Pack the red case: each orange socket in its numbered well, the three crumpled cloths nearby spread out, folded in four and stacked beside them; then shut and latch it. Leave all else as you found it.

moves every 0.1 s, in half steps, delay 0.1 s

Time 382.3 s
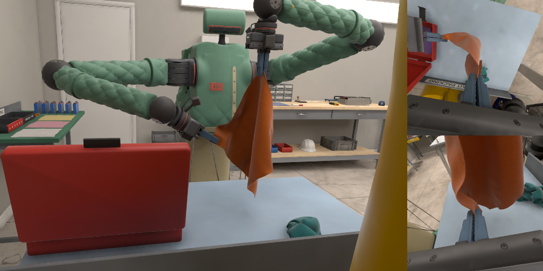C513 R513560503580555524528502404002e361508552 L550506502500600500595500531002e660462565

R479470486492500525500 L524502502500466500500
R481470486492502525500 L524502500500468500500
R483472486494502526500 L524504500500468502500e509502507
R485472485494502526500 L524508500500466504500
R485474485492502525500 L524512500500466504500
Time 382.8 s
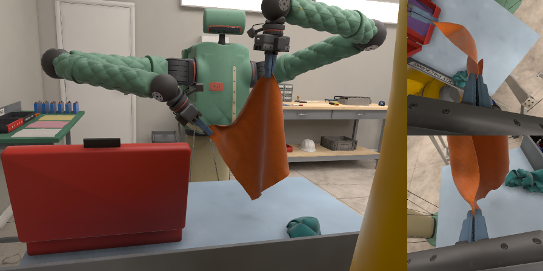C513 R508554499566572520527502404002e363498550 L556507501499600500583501556002e665462569

R487474483492500525500e526460476 L524516500499466506500
R491474483494500526500 L522516500501468508500
R494474481494502526500 L524516498501468508500
R492474481492502525500 L524516498501466508500e515516507
R489474483494502526500 L522516498499466508500e515512509
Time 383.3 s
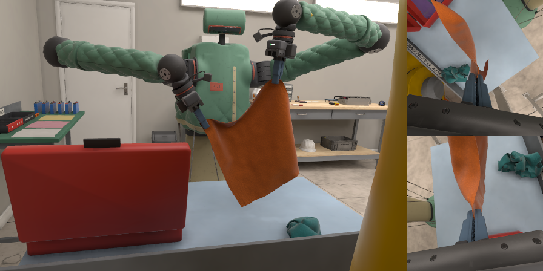C513 R505547493548587514525502403002e368488546 L562512500493600500561505579002e671465573

R489472483494502526500 L522516500499466508500
R493474483492502523500 L522520500501468508500
R495478484492502523500 L522522498501468508500
R497482486494502522500 L518524496503468510500
R499484486496500520500 L516528495503470512500e514526503
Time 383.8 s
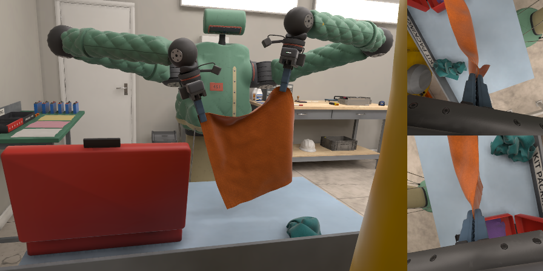C513 R502541488528596507523501403002e375479541 L567518499486599497533508594002e677469577

R501484486494500518500 L516532497505470512500e514526503
R503486488495502516500 L514532497505468512500
R503488490495502516500 L514534497505468512500
R503488490495502516500 L514534497505470512500
R505488490497500516500 L514532495505470512500
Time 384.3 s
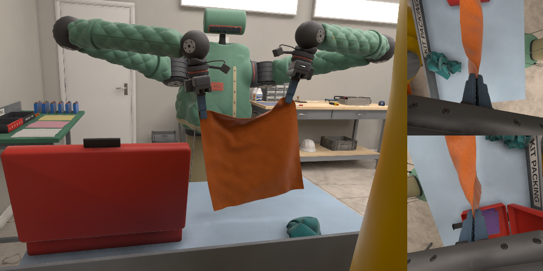C513 R502539484512599503522500402002e383472537 L571528497475597496504505600002e683476581

R503490488497500514500 L512530495503472512500
R503490490495502512500 L510526497503478510500e508522503
R503490494497502510500 L508520499503482508500
R502492498497500508500 L506510501501486506500
L504506502500490504500
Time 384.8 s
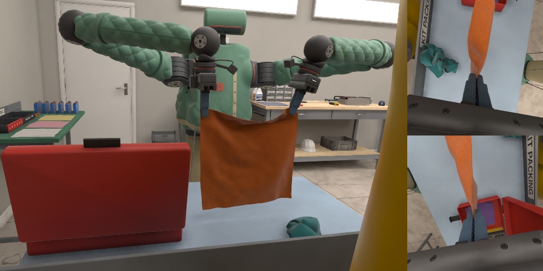C513 R503537480501600500521500402002e388468534 L574536495467594494482500598002e687481584

R500496502
hold
hold
hold
R502498502
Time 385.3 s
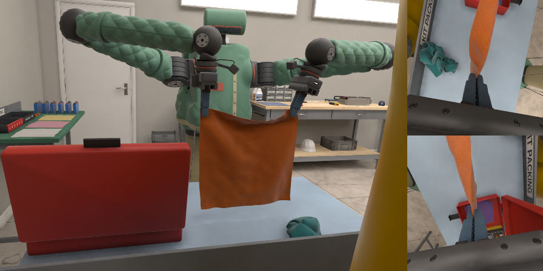C513 R503537480500600500522500402002e388468534 L574536495466594492479500598002e687481584

hold
hold
hold
hold
hold
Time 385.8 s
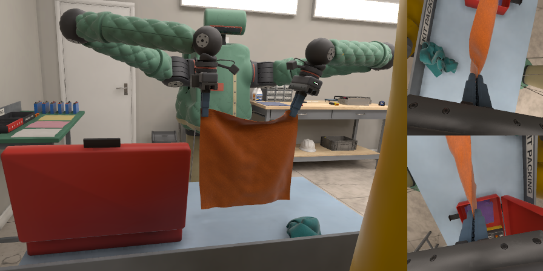C513 R503537480500600500522500402002e388468534 L574536495466594492479501598002e687481584

hold
hold
hold
hold
R502498500 L502500498
R502500496 L503502494
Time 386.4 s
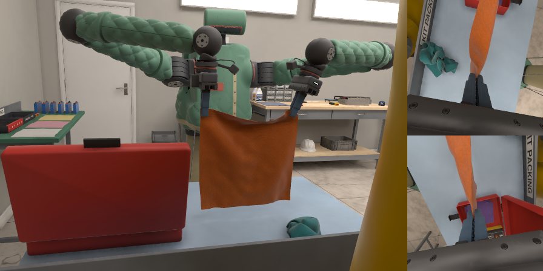C513 R503537480500600500522500402002e388468534 L574536495466594492479501598002e687481584

R503504488e521498486 L505506490
R504508482e524502482 L505508484
R504510480 L508510481
R504512478500502500500 L508512479
R502512476 L508512479
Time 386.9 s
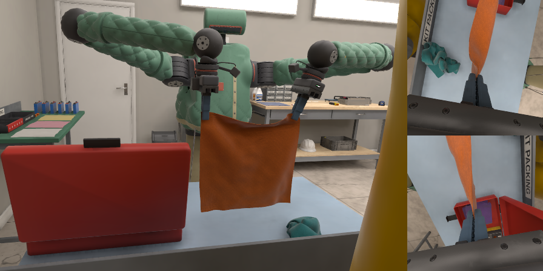C513 R504540475500600500521500402002e391469532 L576540490466594493479500598002e686483582

R504512476 L506512476500498498500
R504512476 L508512477
R504512478 L506514480500500500500
R501514488 L505516490
R500516502 L502518502e491512487
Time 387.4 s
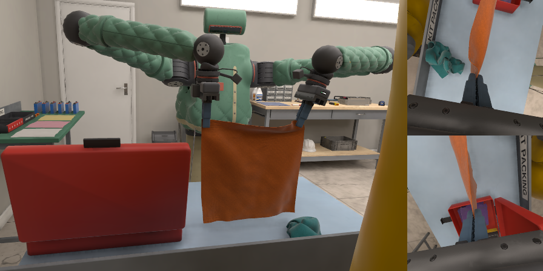C513 R504544468500600500521500402002e394471529 L577544484467594493479500598002e684486579

R496522520 L498522520e497512494
R493526534 L493526534e502518498
R492530541 L492530541e504520500
R492530545 L492530545e508518505
R492536547 L492536547e506522503
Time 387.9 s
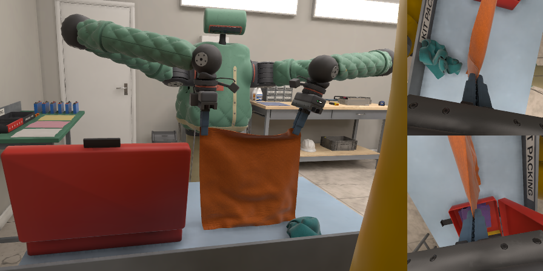C513 R503552475500600500521500402002e390474531 L575551491467594493479500598002e687488582

R492538547 L492538547500502498500e504522500
R492544549 L491546551500504496500e504522500
R492544549500498500500 L492546549500506498500e504522500
R489548551 L491546551500506498500
R489548553500498500500e498516498 L491548553500506496500
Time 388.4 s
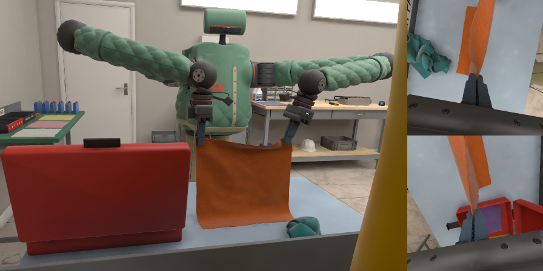C513 R500564488500600500522500402002e385479533 L573564503468595494482501598002e689492584

R491546553500498500500e498516498 L489548551498506496500
R491548553500498500500 L489550553498506496500
R490548549500498500500 L491548551498506496500
R490544547502498500500 L492544547500506498500
R495526532 L495526530
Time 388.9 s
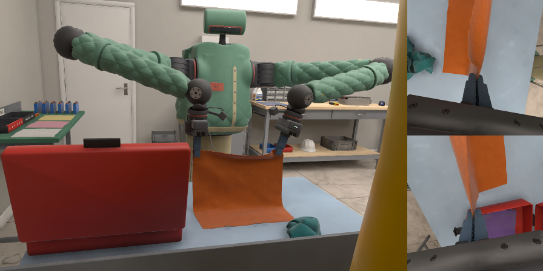C513 R497578501500600500524500403002e381485535 L570577517472596494488503599002e691497585

L499508512
hold
hold
hold
R496518524498498502500 L496518524498502498500e497506494
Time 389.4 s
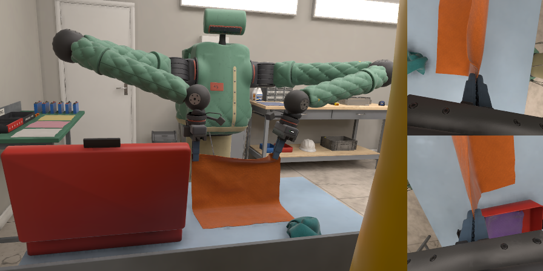C513 R497580503500600501524501403002e381485535 L570580519471596495489502599002e691498585

R492540545 L492540545498506496500e495514492
R489550553500498500500 L489548553498506496500
R489548551 L489548551498506496500
R489550551500498500500 L489550551498506496500
R491548551 L492548549498506498500
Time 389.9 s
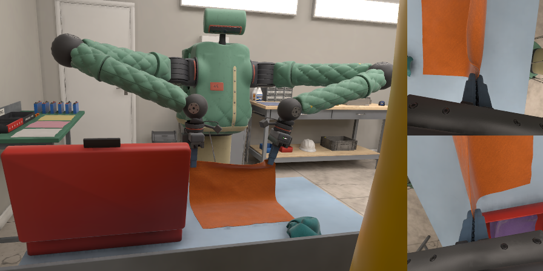C513 R494592515500600500526500403002e378492536 L567591530474597495494504600002e691503584

R491548551500498500500e494548499 L491548551498506498500e495526490
R492544547500498500500e492552501 L492544549498506496500
R490542547500496500500e494546501 L492544547500506496500
R492536541e494542501 L492538541500506496500
R495536540500496500500e492552503 L493536539500508496500
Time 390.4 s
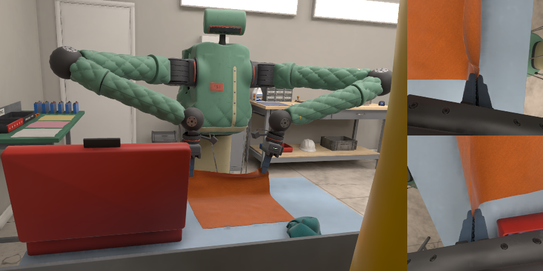C513 R491606528500600500528500404002e375503537 L564606544477597496501505600002e689509583

R495534536500496500500 L495534536499508494500
R493534536500496500500 L495536536499506494500
R493532536500494500500 L495534536498506496500
R495532536500494500500e496536504 L493530536500506496500
R495530534500496500500e495546508 L495528534500506496500
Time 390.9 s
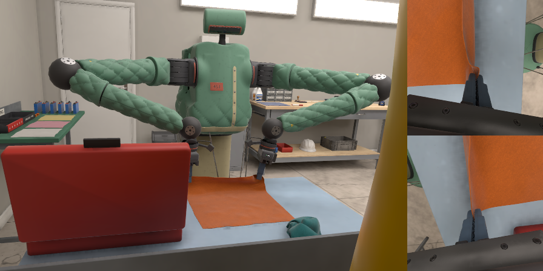C513 R490615537500600500533501405002e373513539 L562614552481598496506505600002e687515580

R493528534500496500500e495540508 L495528534498508496500
R495524530498494500500e500526502 L495524532498506498500
R498516526e502514498 L496518528500504500500
R498512524500496500500e504506496 L498514524500504500500
R498508518e504504496 L499508516
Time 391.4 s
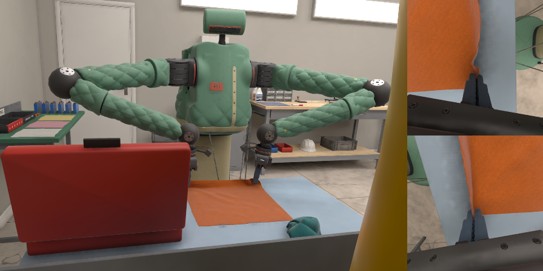C513 R488622545500600500536500407002e372519541 L561622561483599497512505599002e685520579

R499504512500498500500 L499504510500502500500
L499502506500502500500
hold
hold
hold
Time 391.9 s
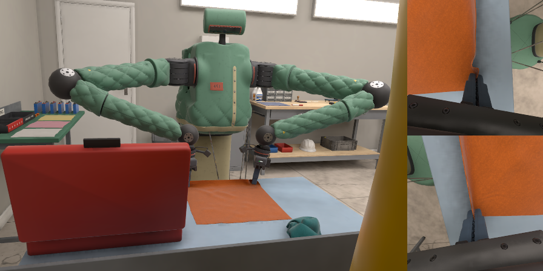C513 R488622546500600500537500407002e371520541 L560623562483599497513505599002e685521578

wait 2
R500496498 L502494498500498502500
R503492492 L503488492500498504500
R506482482 L506480482499496508500
R506472474 L508474475499492510500
R509468469500502500500 L509468471499490514500
R509464465 L509464465501490516500
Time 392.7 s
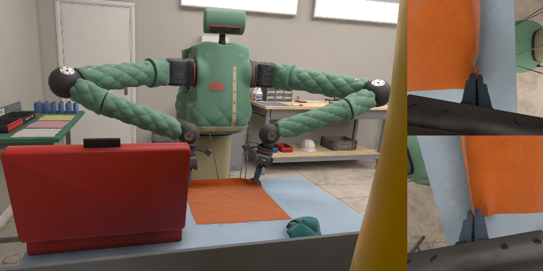C513 R488619541500600500537500407002e372517541 L562618557478597496508506600002e689519584

R509462465 L509462463501490516500
R509464465e511476487 L507464464499490514500e516486521
R509464463500502502500 L509464463499488514500e516486521
R509462463 L509464461501488516500e514490521
R509466463 L509466461503488516500
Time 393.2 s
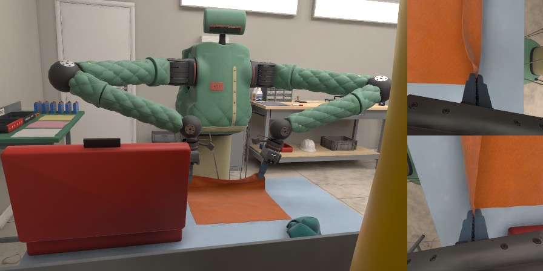C513 R491609531499600501535501406002e373511539 L564609546465593493497506600002e695515591

R509472463504502500500 L509470461505488516500
R510472457506504501500 L510474457509488517500
R510478453508504503500 L512480453511488517500
R512484453510502503500e531488473 L510482451513490517500
R514484453512502503500e535488469 L511484449513490517500
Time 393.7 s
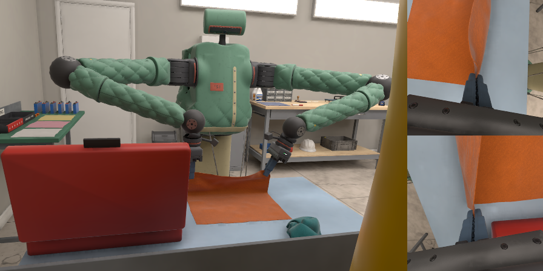C513 R494602517498600507533507406002e377508536 L567602532450587496485496599002e698515595

R512488453512502503500e533494471 L510488451513490515500
R510496455510504503500e533502473 L510496455513490513500
R510502457510504503500e537506471 L510504457511492511500
R508510459510504503500e537510471 L510510457509494507500
R510516459508502503500e541512471 L510516459510496503500
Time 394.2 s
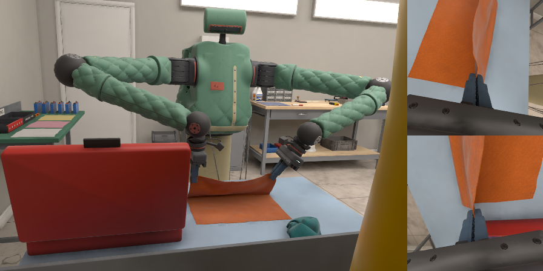C513 R496602505496599517530517406002e384507530 L569602520441581501479484596002e696519593

R509520461508502503500 L510518459510496501500
R509520461508504503500 L510520459510496501500
R507522462508504503500 L509522461510498501500e473520466
R507520462508502503500 L509522463510496501500
R509520465510502503500 L507520462510496501500
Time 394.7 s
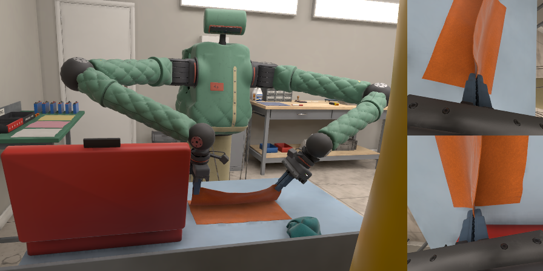C513 R499609493494596526527526407002e393510524 L572609507440579508476473593002e691524587

R509520469508504503500 L507520468510496501500
R506522474508504503500 L506520472508496499500
R504522476508504503500 L506522476508496499500
R506520480508504505500 L506520478508496499500
R506522482508504505500 L504522480508496497500e471518469
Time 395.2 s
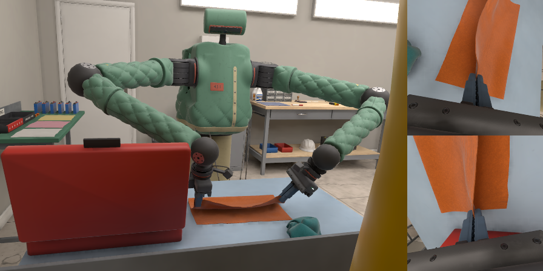C513 R501615485493594533523534409002e400515520 L574615499439579512473465590002e686529582

R506522482506502503500 L504520480508496497500e471514469
R504520482506502503500 L504518482506496499500e472514471
R503516486506502503500 L503516486506496499500e476520478
R503510490504502502500 L505512490e479520482
R503504494502502500500 L503506494502498498500
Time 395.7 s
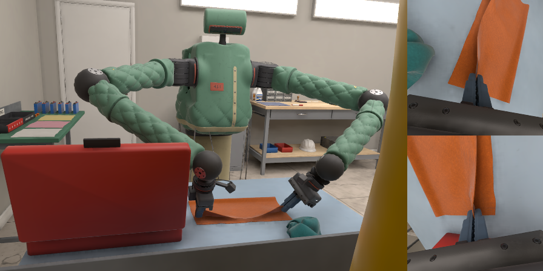C513 R502621481491592539520540411002e406518517 L575620494440579516470460586002e682531577

R500500498 L502500498
hold
L500498502
hold
hold
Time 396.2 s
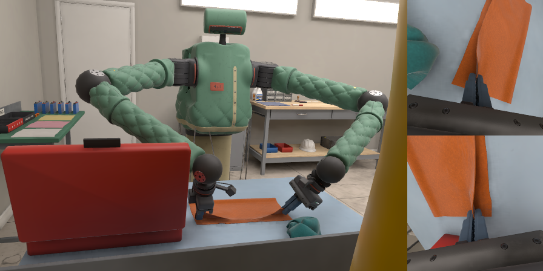C513 R502622480491591539520540411002e406519517 L575621493441579516469460586002e682531577

hold
hold
R500496504500500502514 L500496504500500500514
hold
hold
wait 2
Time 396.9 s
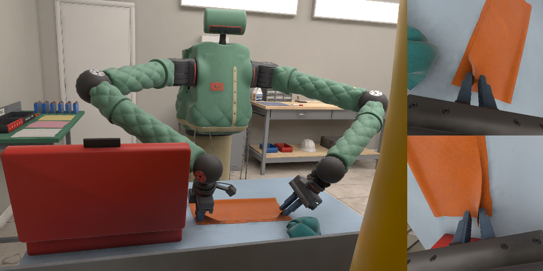C513 R502622480490591539519541411016e407519517 L575621493441579516469460586016e682531577

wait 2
R502496500 L502496500
R502492498 L504494498
R503488494500500498500 L508490497
R503486490 L510486495
R503482488 L513484493
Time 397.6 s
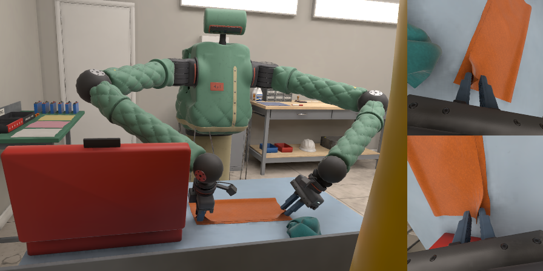C513 R502620478491591540519541411016e407518517 L576620492441579516469460586016e682530577

R503478488 L515482493
R503476488 L515478493
R503474488 L513472493
R503468490 L512464495e495490492
R503464494 L510458499e497488494
